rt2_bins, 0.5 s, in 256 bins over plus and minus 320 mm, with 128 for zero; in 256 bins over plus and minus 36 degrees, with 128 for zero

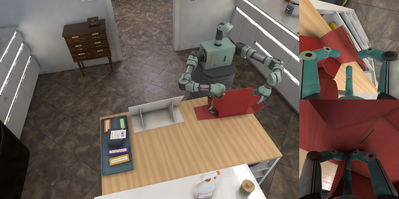R 563 -212 3, 21 -2 -98, 7 100 0, 4, tips 0 -19 129, 4 -3 132, -5 -3 132. L 574 124 66, -2 -29 -96, 9 95 -29, 48, tips 0 31 131, 29 -16 134, -28 -16 134. Base. Camera 1558 -894 1370, -69 9 -72, 21 97 -8

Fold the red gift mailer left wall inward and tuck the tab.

0 128 128 128 128 128 128 221 128 128 128 128 128 128 128 128 128 126 111 133 117 129 128 173 128 129 129 128 128 128 128 128 128 128 128 128
